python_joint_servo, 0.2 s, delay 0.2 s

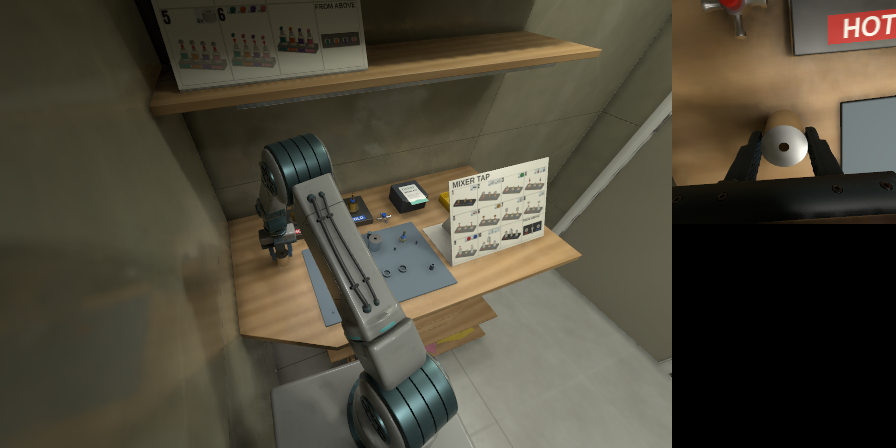R joints -15 50 0 95 1 36 14, 591 144 41, 0 0 -100, 0 -100 0, 45. Torso joints 609. Base. Head -17 46. Camera 1 127 772, 67 -20 -72, -29 -96 0
arm.servo_j([-0.268, 0.867, -0.007, 1.650, 0.016, 0.625, 0.249])
arm.gripper.move(0.045)
torso.move(0.609)
base.move(0.000, 0.000, 0.000)
head.move(-0.293, 0.802)

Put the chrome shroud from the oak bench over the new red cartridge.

arm.servo_j([-0.218, 0.839, -0.006, 1.493, 0.012, 0.808, 0.206])
arm.gripper.move(0.035)
